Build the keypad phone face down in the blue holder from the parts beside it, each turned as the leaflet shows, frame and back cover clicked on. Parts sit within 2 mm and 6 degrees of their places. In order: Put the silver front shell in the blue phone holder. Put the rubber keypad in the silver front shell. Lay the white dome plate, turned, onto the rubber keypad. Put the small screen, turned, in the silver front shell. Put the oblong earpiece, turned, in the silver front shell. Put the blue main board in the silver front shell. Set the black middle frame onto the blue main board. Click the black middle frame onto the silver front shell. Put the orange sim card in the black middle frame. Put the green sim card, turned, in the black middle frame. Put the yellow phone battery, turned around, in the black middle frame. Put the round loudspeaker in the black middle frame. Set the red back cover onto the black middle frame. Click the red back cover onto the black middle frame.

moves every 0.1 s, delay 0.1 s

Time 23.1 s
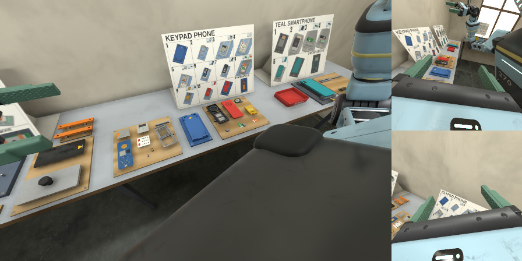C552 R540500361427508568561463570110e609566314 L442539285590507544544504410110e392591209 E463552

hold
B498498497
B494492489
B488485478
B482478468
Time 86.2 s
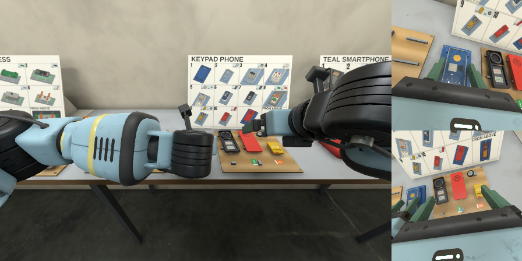C536 R545557322501567574600500499110e611558272 L495576334501558581600500499055e418541291 E500535

L500494500
L500496500
hold
hold
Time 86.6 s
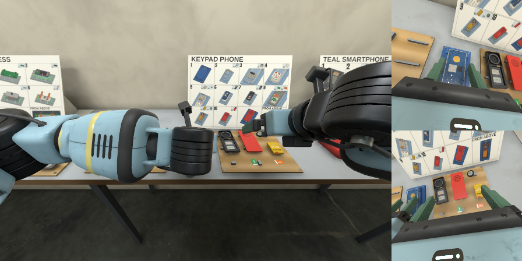C536 R545557322501567574600500499110e611558272 L495574334501558581600500499055e418540291 E500535

hold
R498494502e501492501 L500493500
R495490505501499500500e500486502 L498485499
R486492513503498500500e496483505 L491474497
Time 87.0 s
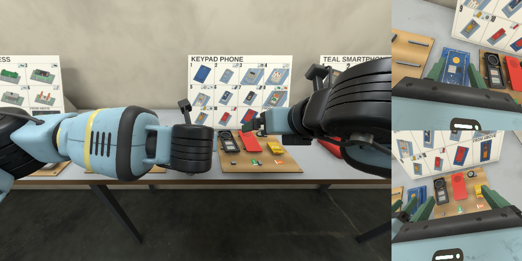C536 R544555323500567575600500499110e611555272 L495571334501558581600500499055e417538290 E500535

R476498522504497500460e490484509 L481470495499500500540
R469505529505496500460e482494513 L466473493498500500540
R467513531507496500460e480506513 L454482490497500500540
R470524527506496501500 L448490488496500500535
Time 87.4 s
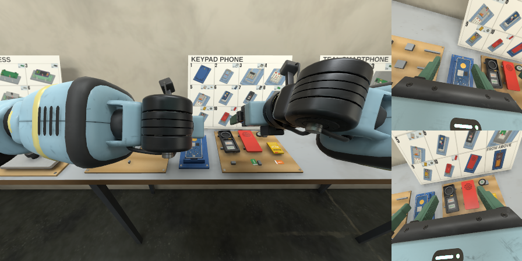C536 R533557335497561579600499504079e604553277 L482561331501560580600500499089e404533286 E500535

R476531522504497501500 L447494488495500500500
R486533514503498500500 L446497488495500500500e449502471
R494530506 L447499488495499500500e454502469
R498523501 L455499489e460503470
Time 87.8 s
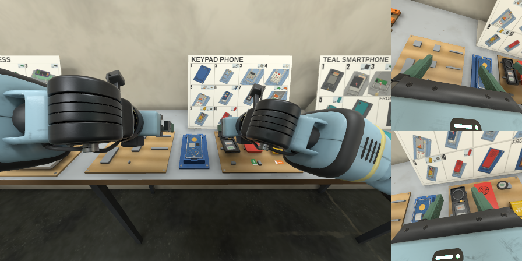C536 R526570341494558581600499507068e601560279 L459559326501565576600500499110e383534274 E500535

R500515500 L465500492498500500500
R500507500 L475500495498500500500
L484501497
R500500500 L493500499
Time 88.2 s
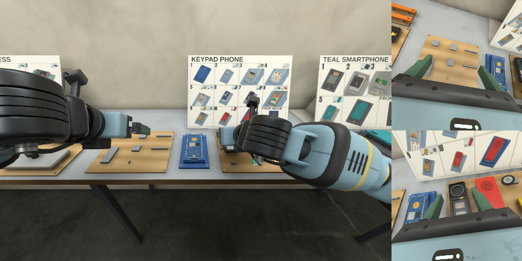C536 R526574341494557582600500507068e601563278 L447559323501567574600500499110e373536266 E500535

hold
L500500500
hold
R500501500500500500496
R500505500
R500510500
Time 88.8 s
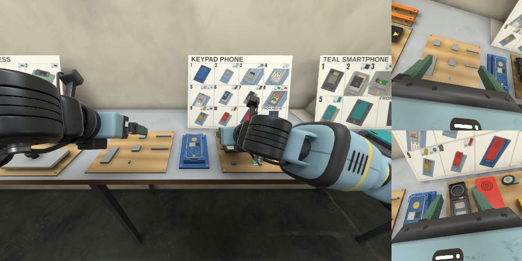C536 R526574341494557582600500507064e601563278 L446559323501567574600500499110e372536265 E500535

R500511500
R500510500
R500508500
R501505500
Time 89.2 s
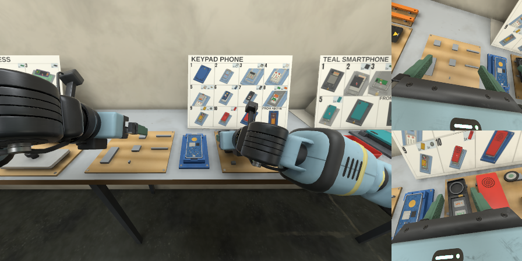C536 R526579341494558582600500507064e601566277 L446559323501567574600500499110e372536265 E500535

hold
hold
hold
R500500500500500500485
hold
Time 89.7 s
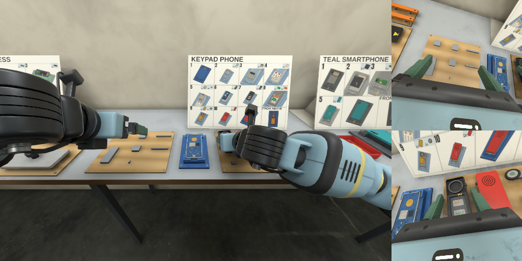C536 R526580341494558582600500507064e602566277 L446559323501567574600500499110e372536265 E500535

hold
hold
hold
hold
R498493499
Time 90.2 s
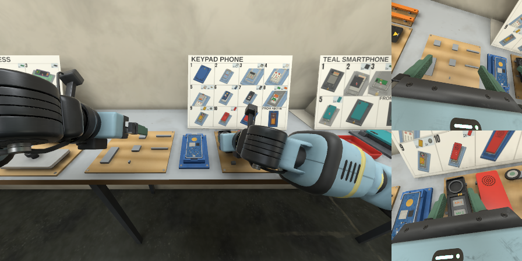C536 R526580341494558582600500507052e602566277 L446559323501567574600500499110e372536265 E500535

R493486498500501500500
R479484495500502500500
R465486491500503500500e466491519
R453489488500504500500e454482523
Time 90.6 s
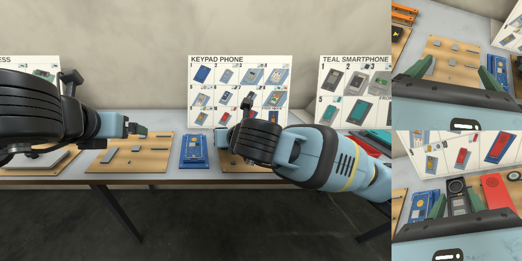C536 R518574339496557582600500505052e593563282 L446559323501567574600500499110e372536265 E500535

R449492487500504500500e450471522
R454496488500504500500e456467516
R464498490500503500500e465470510
R477503494e478481505
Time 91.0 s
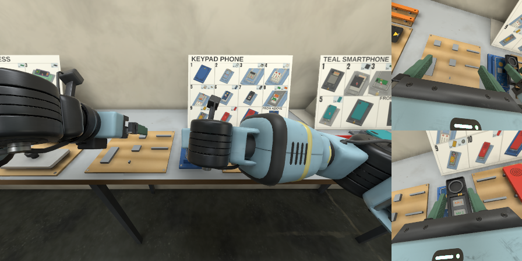C535 R499571334501557582600500499052e575550290 L446559323501567574600500499110e373536265 E500535

R488507497e489491502
R495505499e496496500
hold
hold
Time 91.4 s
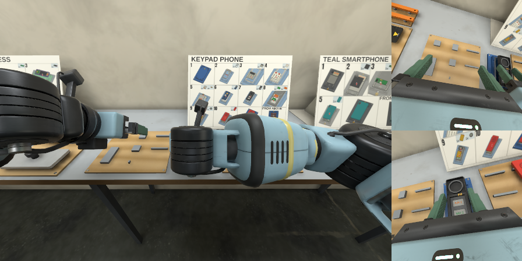C536 R495573334501557582600500499052e571548290 L446559323501567574600500499110e372536265 E500535

hold
R501503500
R501505500e501496500
R501506500e501492500
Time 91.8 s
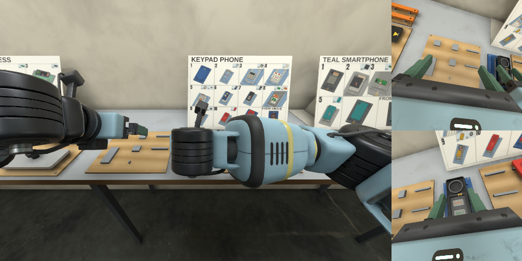C536 R496575334501558582600500499052e572548290 L446559323501567574600500499110e372536265 E500535

R500505500e500492500
R500504500
R500502500
R500501500
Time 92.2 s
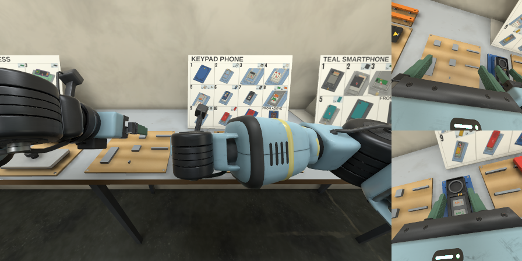C536 R496576333501558582600500499052e572546290 L446558323501567574600500499110e372536265 E500535

hold
hold
R500500500500501500508
hold
hold
